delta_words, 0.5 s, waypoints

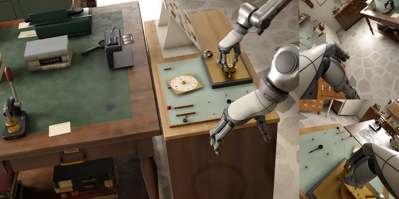R 210 1073 1605, 1 100 1, -93 1 -37, 17, tips 16 33 134, 26 66 136, 7 66 135, -11 47 60. L 127 738 781, 0 100 0, 100 0 9, 104, tips 9 10 133, 25 -112 135, 6 -113 135, -11 -113 131. Base. Camera 1172, -8 60 79, 99 13 0

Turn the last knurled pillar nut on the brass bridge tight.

R near 1 cw 48 tipleft 1 close 15t500511497i499494498m499496498r500500500 L right 1 up 1 away 1 tipaway 0 B500500500
